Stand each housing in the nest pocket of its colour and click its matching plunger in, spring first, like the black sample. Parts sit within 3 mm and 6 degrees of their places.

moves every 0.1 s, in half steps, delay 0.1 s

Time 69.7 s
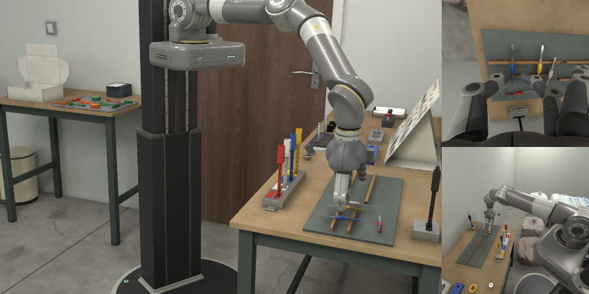C517 R580627546504599512537487592019t500478676i530619662m500520678r470625657e549511620

hold
R500500500499498502500
hold
R499500502
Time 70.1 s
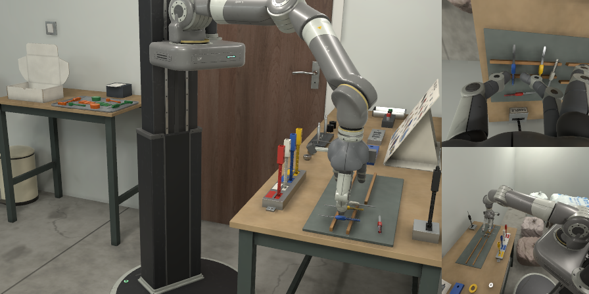C517 R580627546502599511536490593019t500478676i530619662m500520678r470625657e549512621

hold
hold
R498512499499502497500
R499524497
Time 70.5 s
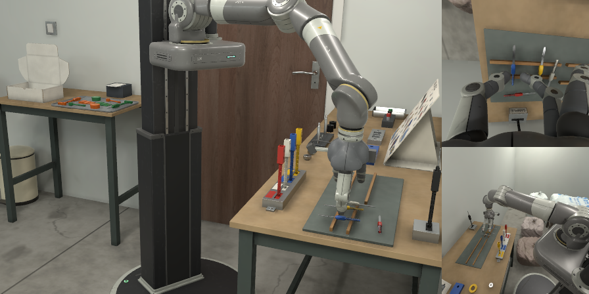C517 R580628546502599510536490593019t500478676i530619662m500520678r470625657e549512621

R498532499
R500530500
R500524500
R500516500t500504500m500495500
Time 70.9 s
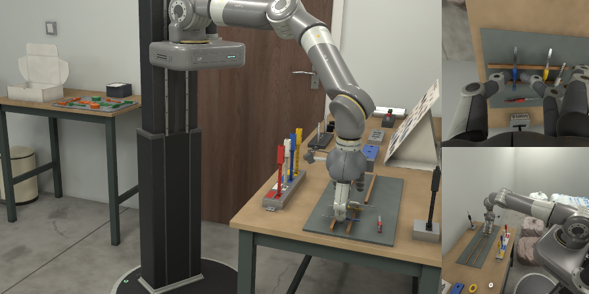C517 R579634546503599510536489593019t500478676i530619662m500520678r470625657e548516620

R500510500t500505500
R500506500t500505500m500494500
Rt500505500m500494500
Rt500505500m500494500
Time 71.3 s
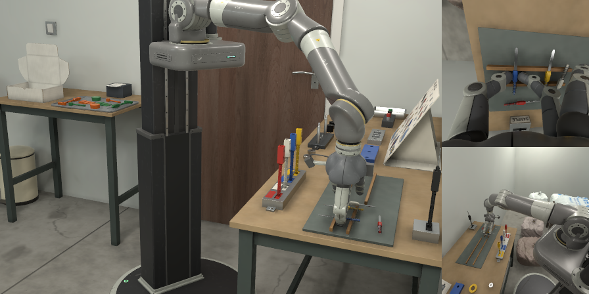C517 R579636546503599510536490593009t500482676i530619662m500514679r470625657e548518619

Rt500501500m500498499
Rt500509496i500504497m500485493r500498502
R500494500t500518491i500501500m500472485r500495505
R500488500t500524488i500496503m500464479r500491508
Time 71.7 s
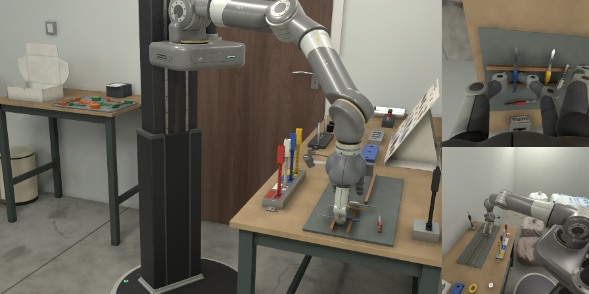C517 R579636546503599510537490593006t500484676i530620661m500513678r470624658e548518620

R500480500i500492506m500465480r500492507
R500476500i500492506m500465480r500492506
R500476500i500495503r500492506
R500482500r500494504
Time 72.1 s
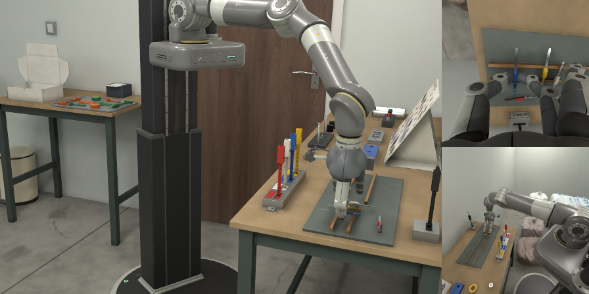C517 R579631546503599510537490593004t500485675i530608670m500512678r470610669e549514620

R500490500
hold
Ri500504497r500502499
hold
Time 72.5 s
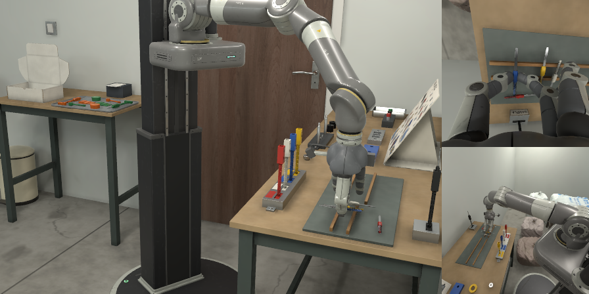C517 R579630546503599510536490593004t500485675i530603673m500512678r470604673e549513621

R499498502
R499490504504504500500
R499482504508508497500
R497472507511514494500
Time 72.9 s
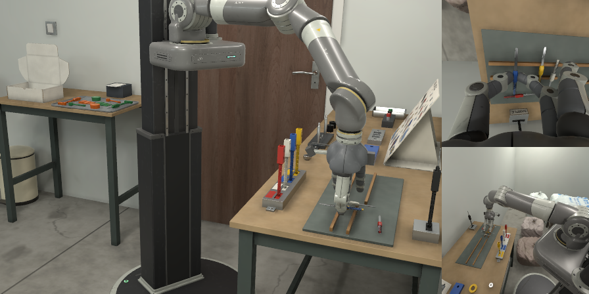C517 R579628547504599513539487591004t500485675i530602674m500512678r470607671e548512620

R495466513516518493500
R493458517521524491500
R492454520525526491500
R490452524526526489500
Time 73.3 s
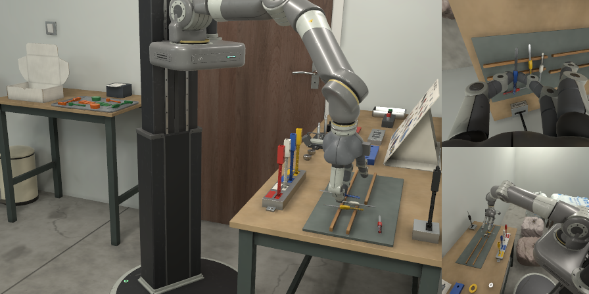C517 R578619551514596525553471580004t500485675i530602674m500512678r470607671e544505616

R491454529526528489500
R490456530525528491500
R490458530527526491500
R487462532528526490500
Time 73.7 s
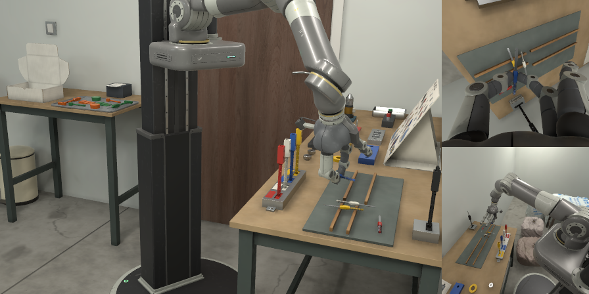C517 R577609557527588538564454561004t500485675i530602674m500512678r470607671e538496612

R485464533526528489500
R486466535526528489500
R487468538528528490500
R485470537527526491500
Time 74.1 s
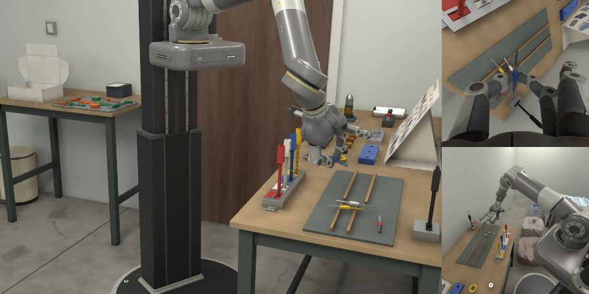C517 R574601565544577546571439535004t500485675i530602674m500512678r470607671e531487610

R484472539525526491500
R484474541526526489500
R484476541526526489500
R483478538526526489500
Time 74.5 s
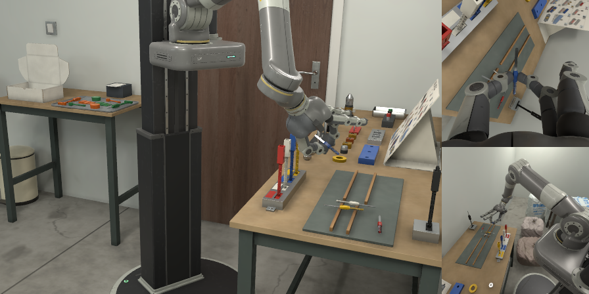C517 R571595574559564549570429508004t500485675i530602674m500512678r470607671e525480609

R484480541526526489500
R484482541526526489500
R481484542528526490500e471488493
R482484540526526489500e469488492
